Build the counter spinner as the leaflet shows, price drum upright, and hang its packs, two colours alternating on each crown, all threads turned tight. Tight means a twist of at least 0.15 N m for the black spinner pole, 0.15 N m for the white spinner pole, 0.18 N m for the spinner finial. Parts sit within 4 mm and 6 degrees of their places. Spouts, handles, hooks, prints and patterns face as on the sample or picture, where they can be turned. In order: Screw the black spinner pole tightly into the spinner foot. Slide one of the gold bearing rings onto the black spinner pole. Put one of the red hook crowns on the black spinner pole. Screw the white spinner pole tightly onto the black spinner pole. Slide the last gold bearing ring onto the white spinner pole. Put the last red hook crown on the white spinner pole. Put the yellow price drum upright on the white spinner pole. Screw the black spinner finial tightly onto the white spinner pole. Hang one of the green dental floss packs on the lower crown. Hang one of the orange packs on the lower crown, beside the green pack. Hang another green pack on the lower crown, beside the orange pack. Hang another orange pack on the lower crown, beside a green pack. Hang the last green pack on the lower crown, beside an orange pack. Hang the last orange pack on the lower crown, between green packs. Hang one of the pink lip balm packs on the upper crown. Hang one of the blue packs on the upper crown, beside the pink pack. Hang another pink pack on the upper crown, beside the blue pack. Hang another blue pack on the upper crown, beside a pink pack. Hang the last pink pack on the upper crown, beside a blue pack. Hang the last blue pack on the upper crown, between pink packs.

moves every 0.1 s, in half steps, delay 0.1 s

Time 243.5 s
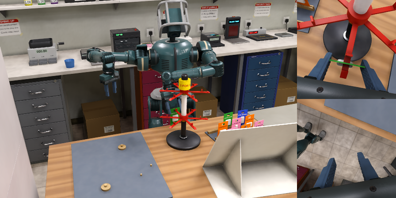C526 R436676627500600500435500424046e402636693 L529703611520585452408500461062e592649645

hold
L497500504
L491494525
L485486548
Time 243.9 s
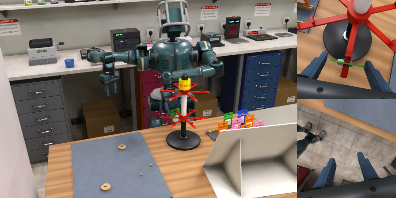C526 R436676627500600500435500424046e402636693 L529703612520585452408500461079e592649645

L495482564
L517486569e512462502
L552492566e540438505
L584498552500500500497e571452510
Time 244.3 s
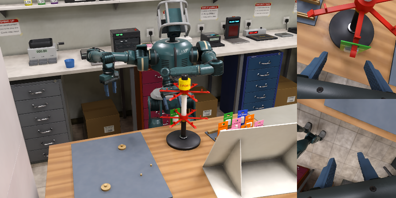C526 R436676627500600500435500424046e402636693 L528700624520585452408499462079e592645646

L604502524500500500497
L609502499
L613502485
L612502481
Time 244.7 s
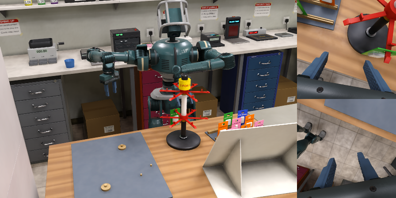C526 R436676627500600500435500424046e402636693 L548700630519585451408499462076e611638649

L607500470
L597500457502498498497
L582500434
L568500414
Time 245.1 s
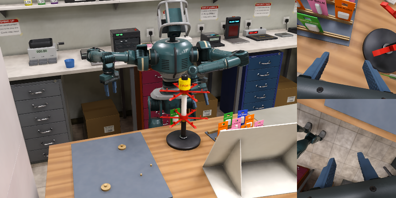C526 R436675627500600500435500424046e402636693 L571700624520585452408499461073e633638659

L559500407500500500500
L555500405
L553500404
L549502408
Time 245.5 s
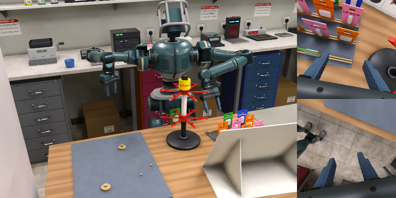C526 R436676627500600500435500424046e402636693 L583700607520585452408500461073e639639663

L538508426
L525512449
L511510475
L503504492
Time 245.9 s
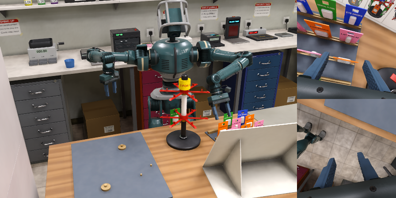C526 R436676626500600500435500424046e402636693 L593702588520585452408500461073e638641662

hold
hold
hold
L498518500
L496536499
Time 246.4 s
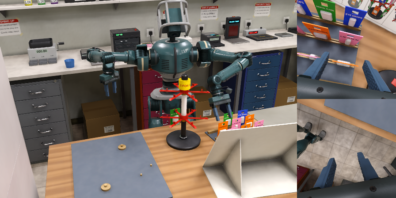C526 R436676627500600500435500424046e402636693 L593703587520585452408499461073e638641662

L496546499
L498546500
L500536500
L500526500
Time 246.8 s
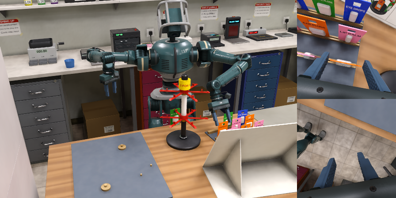C526 R436676626500600500435500424046e402636692 L593711587520585452408500461073e637646661

L500512500
hold
L500500500
L500500500500502500497
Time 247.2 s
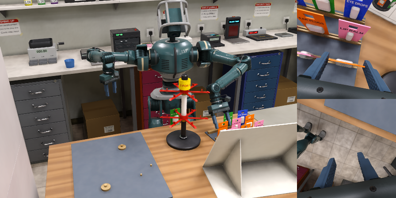C526 R436676627500600500435500424046e402636693 L593715587520585452408499461073e637647661

hold
hold
L500500500500500500497
hold
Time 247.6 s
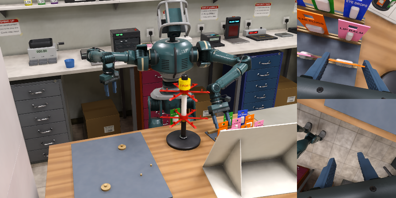C526 R436676627500600500435500424046e402636693 L593715587519585452408499462067e637647661

L500500500500500500497
hold
L500500500500500500497
hold
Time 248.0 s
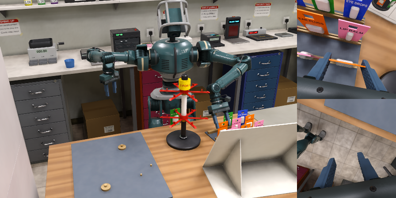C526 R436676627500600500435500424046e402636693 L593715587519585452408499462062e637647661

hold
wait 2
L500476500
L498452502
L495442505500504500500
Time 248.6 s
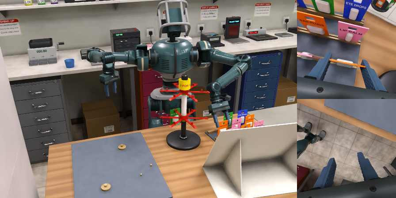C526 R436676626500600500435500424046e402636693 L593711587519585451408499462062e637646661

L488450511500510500500
L479470521500522500500
L470492530500532500500
L463502533500536500500
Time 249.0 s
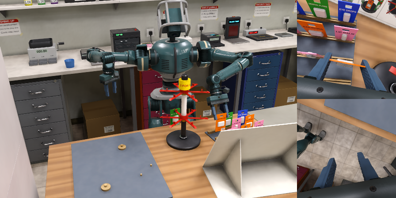C526 R436676626500600500435500424046e402636693 L589703591514585449404499473062e639642663

L461504535502536498500
L463504535502536498500e513494512
L463504535500538500500e514494514
L463504537500538502500
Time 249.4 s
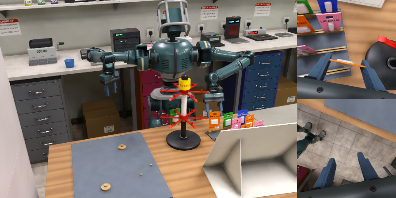C526 R436675626500600500435500424046e402635693 L581703598500585448400500500062e643641666

L463504537502538500500
L465504536502536500500
L463504537500536500500
L463504537500536500500
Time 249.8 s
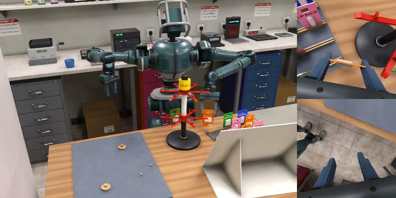C526 R436676627500600500435500424046e402635693 L573704606485585450404499527062e646641669

L463504537500536500500
L465504538502536500500
L467504536502536500500
L472502530500528500500
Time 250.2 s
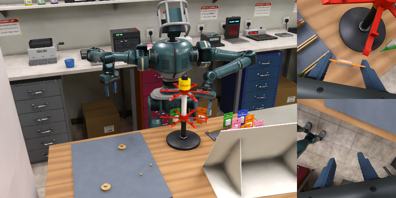C526 R436676627500600500435500424046e402635693 L566705615472585456415499552062e647642670

L479502523500520500500
L490502511500512500500
L497500504
L500500500
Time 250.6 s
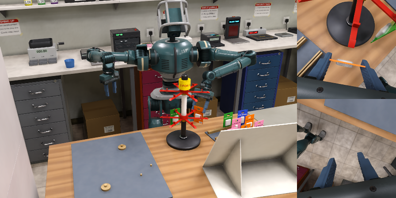C526 R436676627500600500435500424046e402635693 L562705618467585459422500563062e647642671

hold
L498498498
L488490486
L477482475
L472486470
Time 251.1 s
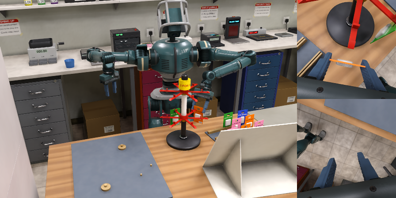C526 R436675627500600500435500424046e402635693 L561704617467585460422499563062e646642670

L474492470
L477498473e475492478
L479500475500498500500
L482500483500496500500
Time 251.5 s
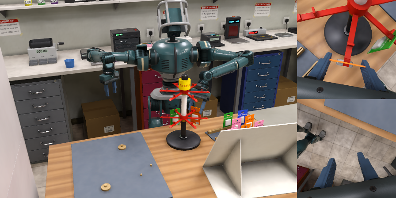C526 R436676627500600500435500424046e402636693 L556702611467585460422499563062e640640664

L485502492500492500500
L488502500500488500500
L485502504498482500500
L481500507498476500500
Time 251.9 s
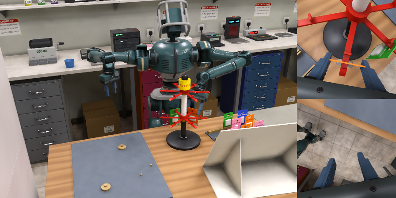C526 R436675627500600500435500424046e402636693 L552703609469586458419499559062e636640661

L476500513500470502500
L474500513500466502500
L470500512498464500500
L468500510500464500500
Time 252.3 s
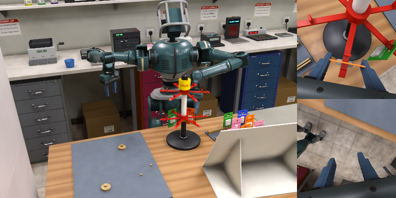C526 R436675627500600500435500424046e402636692 L547703611478585452408499540062e630640657

L469500508500464500500
L469502506500464500500
L469502504500464502500
L467500504500462502500
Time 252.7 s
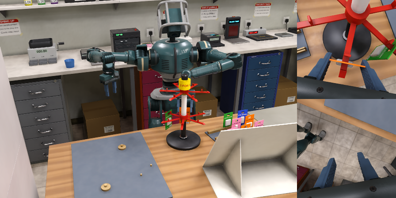C526 R436676627500600500435500424046e402636692 L541703613492585448401500514062e618640651

L468500500500462500500
L468500498500464500500
L470500496498464500500
L471500494498464500500
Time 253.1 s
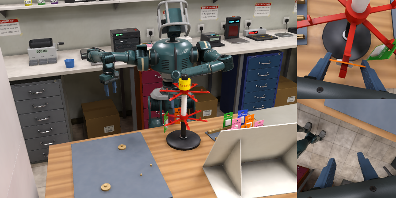C526 R436676627500600500435500424046e402636692 L534703613507585449401500487062e603641647

L471502492500468500500
L477502493500474502500
L484500496500480502500
L492498497500490500500
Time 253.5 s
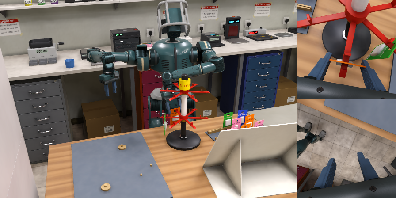C526 R436676627500600500435500424046e402636692 L528704612519585452407500463062e591643646

hold
hold
L500500500
hold
L504502501
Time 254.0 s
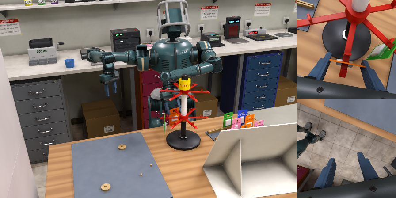C526 R436676627500600500435500424046e402636693 L527703611521585453409500459062e589643646

L506502501500500500517
L506502501
hold
hold
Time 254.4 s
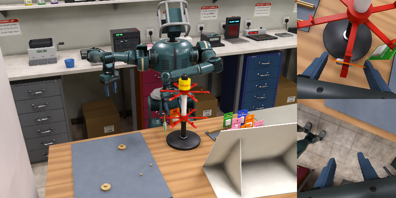C526 R436676627500600500435500424046e402636693 L528704611521585452409500459079e589643646

L497500504
L489494523
L482486546
L489482563
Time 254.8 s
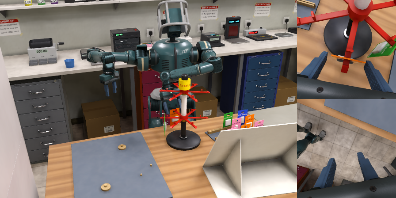C526 R436676626500600500435500424046e402636693 L527703615521585453409500459079e589643646

L506486572
L539494566
L574498552500500500497
L596500523
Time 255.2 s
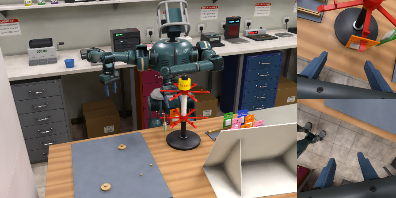C526 R436676627500600500435500424046e402636693 L531700629521585452409499459079e591641646

L605502496
L607502482
L606500480502502500500
L606500480
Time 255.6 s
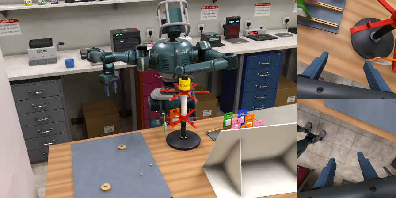C526 R436676626500600500435500424046e402636693 L550700629521585452409499459076e612639649

L606500478500500498497
L606500476500500498500
L604500474
L603500472
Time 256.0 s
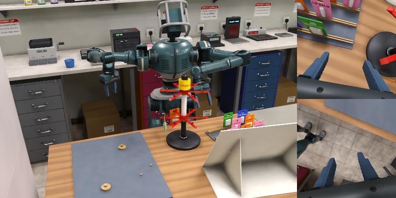C526 R436676627500600500435500424046e402636693 L576700623520585452408499461073e635638660

L603502470
L601500469
L597502471500502500500
L576508476
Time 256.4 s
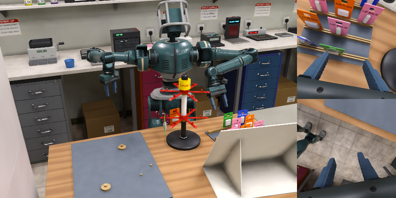C526 R436676627500600500435500424046e402636693 L598701617520585452408499461073e651640675

L553514483
L525512491
hold
hold
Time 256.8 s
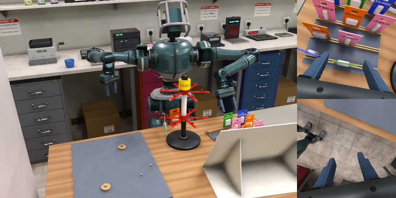C526 R436676627500600500435500424046e402636693 L607703614519585452408499462073e656642683

hold
hold
hold
L498500500
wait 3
L500516500
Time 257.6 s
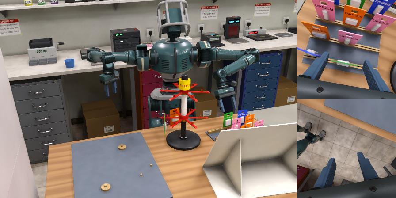C526 R436676627500600500435500424046e402636693 L607703614520585452408499462073e656642683

L500534500
L500544500
L500544500e495510491
L500536500
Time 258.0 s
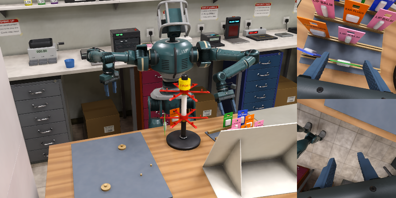C526 R436676627500600500435500424046e402636693 L607709614520585452408499461073e656644682

L500524500
L500512500
hold
hold
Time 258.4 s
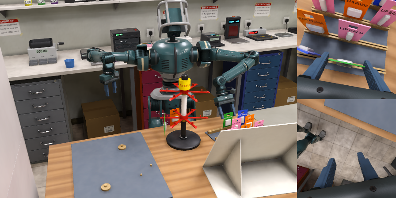C526 R436676627500600500435500424046e402635693 L607715614520585452408499461073e655646681

L500500500500500500497
L500500500500500500496
hold
L500500500500500500497
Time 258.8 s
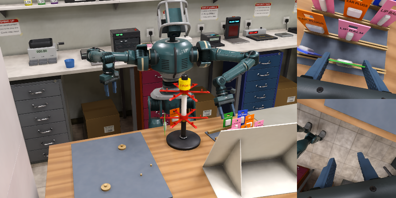C526 R436676627500600500435500424046e402635693 L607714614520585452408499461069e655646681

hold
L500500500500500500497
hold
L500500500500500500497
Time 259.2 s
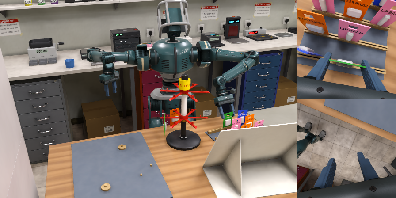C526 R436676627500600500435500424046e402635693 L607714614520585452408499461063e655646681

hold
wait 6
L502500500
hold
hold
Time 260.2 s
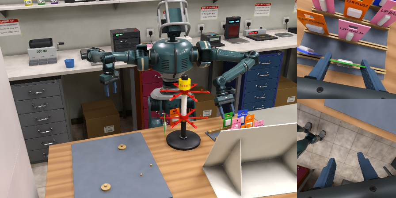C526 R436676627500600500435500424046e402635693 L607714614520585452408499461062e655646681

hold
L500476500
L498452500
L492442501500504500500
L486450502500510498500
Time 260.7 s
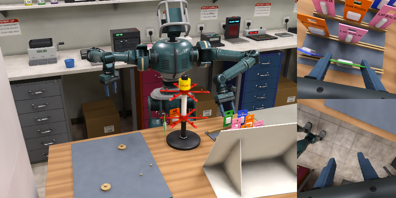C526 R436676626500600500435500424046e402635693 L607709614519585452408499461062e656644682

L469470502500520500500
L453492504500530500500
L445500505500536500500
L443502504500536500500
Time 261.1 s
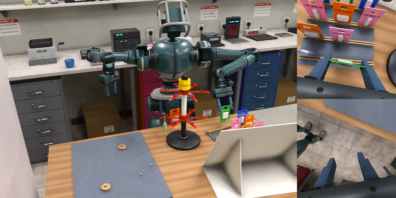C526 R436676627500600500435500424046e402635693 L601703614513585449403499475062e656641682

L445504505500536500500
L445504507500536500500
L443502506502536500500e488492484
L443502506502536500500e486490482
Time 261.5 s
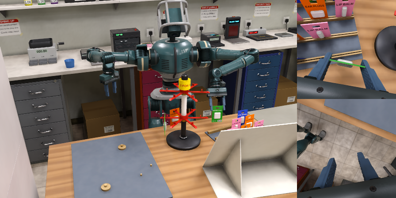C526 R436676627500600500435500424046e402635693 L589703615499585447400500502062e654642679

L445502507500536500500
L444502509500536500500
L446502509500536500500
L445502507500536500500
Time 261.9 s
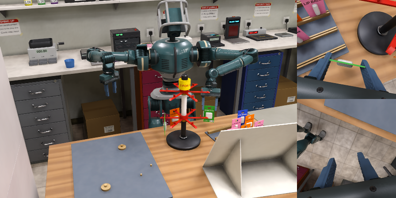C526 R436676627500600500435500424046e402635693 L577703617485585450404500528062e651640676

L447502507500534500500
L449502507500534500500
L459502506500528500500
L471502504500520500500
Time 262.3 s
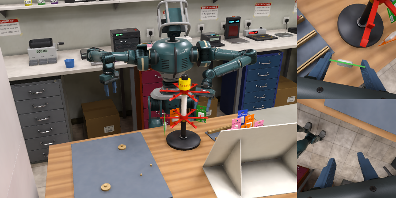C526 R436676627500600500435500424046e402635693 L565704619473585455415500552062e648640671

L483500504
hold
hold
hold
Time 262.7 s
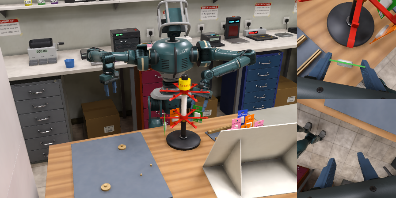C526 R436676627500600500435500424046e402635693 L561704620469585458420500559062e646640670

L492490487500502500500
L481480473
L476484468
L477494473
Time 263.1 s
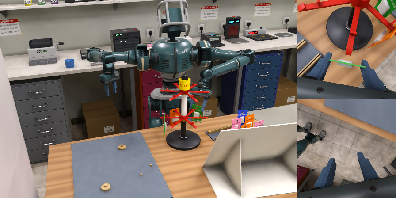C526 R436675627500600500435500424046e402635693 L558701616468585458420500560062e644639668

L479500475
L481504477500498500500
L484508484500496500500e476496483
L487512492500492500500
